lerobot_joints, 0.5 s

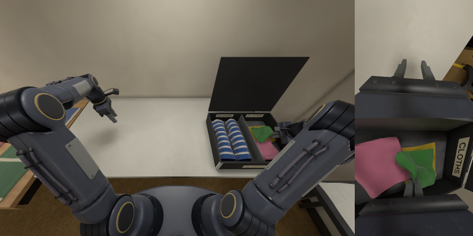R joints 27 31 -33 85 34 43 -166, 443 -578 74, 39 0 -92, 92 0 39, 4. L joints -1 26 -24 79 -1 72 -89, 493 357 183, 0 -14 -99, -94 -35 5, 39. Torso joints 495. Base. Head 0 49. Camera 51 -1 686, 66 0 -75, 0 -100 0
{"right_j1.pos": 26.6, "right_j2.pos": 31.1, "right_j3.pos": -32.9, "right_j4.pos": 84.6, "right_j5.pos": 34.3, "right_j6.pos": 42.6, "right_j7.pos": -165.7, "right_grip.pos": 3, "left_j1.pos": -1.2, "left_j2.pos": 26.3, "left_j3.pos": -23.8, "left_j4.pos": 79.1, "left_j5.pos": -0.8, "left_j6.pos": 72.1, "left_j7.pos": -89.4, "left_grip.pos": 36, "t1.pos": 495.3, "forward.pos": 0.0, "left.pos": 0.0, "turn_left.pos": 0.0, "pan.pos": 0.1, "tilt.pos": 48.7}

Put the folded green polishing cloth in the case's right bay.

{"right_j1.pos": 32.6, "right_j2.pos": 30.1, "right_j3.pos": -26.2, "right_j4.pos": 87.4, "right_j5.pos": 30.5, "right_j6.pos": 39.4, "right_j7.pos": -166.1, "right_grip.pos": 2, "left_j1.pos": -1.2, "left_j2.pos": 26.3, "left_j3.pos": -23.8, "left_j4.pos": 79.0, "left_j5.pos": -0.8, "left_j6.pos": 72.2, "left_j7.pos": -89.4, "left_grip.pos": 36, "t1.pos": 495.1, "forward.pos": 0.0, "left.pos": -0.1, "turn_left.pos": 0.0, "pan.pos": -0.1, "tilt.pos": 48.7}
